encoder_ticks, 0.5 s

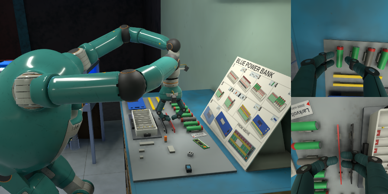R joints 118 40 -75 86 95 -91 -120, 532 -12 31, 1 -1 -100, -98 -20 -1, 6, tips 0 -12 129, 12 11 130, -12 11 130. L joints 131 81 -104 93 -71 79 -44, 547 319 48, -1 -1 -100, 20 -98 1, 25, tips 0 22 145, 12 -21 146, -12 -21 146. Torso joints 373. Base. Camera 512 -1047 481, -7 94 -32, 100 7 -2
3393,2504,1193,3023,3128,1010,685,6,0,-12,129,12,11,130,-12,11,130,3534,2966,860,3103,1244,2949,1552,25,0,22,145,12,-21,146,-12,-21,146,373,0,0,2048

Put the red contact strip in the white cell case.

3385,2497,1189,3020,3120,1015,687,6,0,-12,129,12,11,130,-12,11,130,3534,2966,860,3103,1245,2949,1552,26,0,22,145,12,-21,147,-12,-21,147,373,0,0,2048
